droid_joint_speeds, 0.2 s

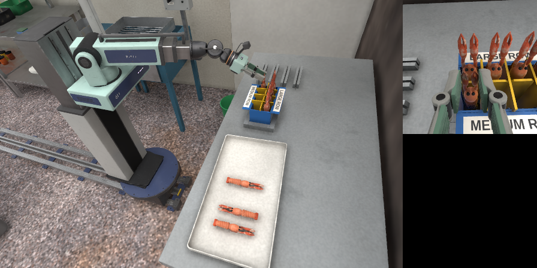R joints -20 84 34 41 -39 -29 45, 750 181 162, 88 0 -47, 0 -100 0, 21. Torso joints 700. Base. Camera 929 -712 799, -35 59 -73, 92 37 -15

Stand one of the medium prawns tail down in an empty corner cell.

[0.00, -0.14, 0.008, 0.008, -0.18, 0.11, 0.20, 0.82, 0.000, 0.000, 0.000, 0.00]
